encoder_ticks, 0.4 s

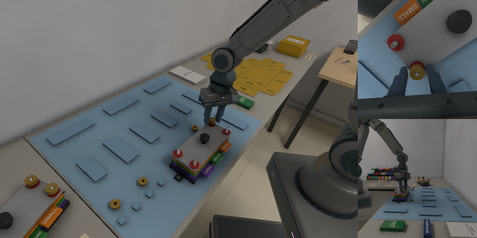R joints 38 16 4 128 -2 36 -147, 371 -214 87, 0 0 -100, 91 40 0, 34. Torso joints 470. Base. Camera 483 361 543, 0 -77 -63, -99 -8 9
2481,2233,2092,3505,2027,2455,379,34,470,0,0,2048

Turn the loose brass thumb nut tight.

2447,2230,2055,3510,2044,2447,540,13,470,0,0,2048
